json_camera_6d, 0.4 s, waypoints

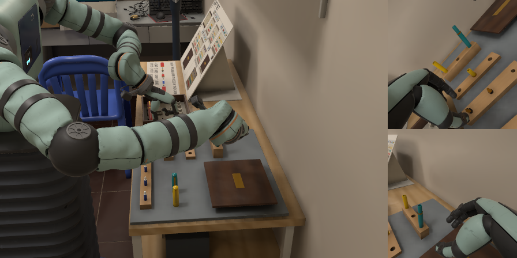R 75 24 1070, -32 40 86, 87 -24 44, 36, tips 13 15 104, 20 63 105, 5 64 105. L -78 -20 1272, 7 87 49, -99 11 -4, 19, tips 13 -16 105, 13 -59 105, 6 -37 63. Base. Camera 661, 0 -88 -48
{"right": {"position": [0.075, 0.024, 1.070], "rotation": [-0.386, -0.882, 0.272, 0.866, -0.244, 0.436], "gripper": 0.036, "thumb": [0.013, 0.015, 0.104], "index": [0.020, 0.063, 0.105], "middle": [0.005, 0.064, 0.105]}, "left": {"position": [-0.078, -0.020, 1.272], "rotation": [0.090, 0.481, -0.872, -0.993, 0.107, -0.044], "gripper": 0.019, "thumb": [0.013, -0.016, 0.105], "index": [0.013, -0.059, 0.105], "middle": [0.006, -0.037, 0.063]}, "base": [0.000, 0.000, 0.000]}

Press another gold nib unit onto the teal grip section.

{"right": {"position": [0.075, 0.024, 1.071], "rotation": [-0.384, -0.882, 0.274, 0.867, -0.242, 0.436], "gripper": 0.036, "thumb": [0.014, 0.015, 0.104], "index": [0.020, 0.063, 0.105], "middle": [0.005, 0.064, 0.105]}, "left": {"position": [-0.078, -0.017, 1.273], "rotation": [0.089, 0.483, -0.871, -0.994, 0.104, -0.045], "gripper": 0.014, "thumb": [0.013, -0.021, 0.105], "index": [0.013, -0.057, 0.105], "middle": [0.006, -0.037, 0.062]}, "base": [0.000, 0.000, 0.000]}
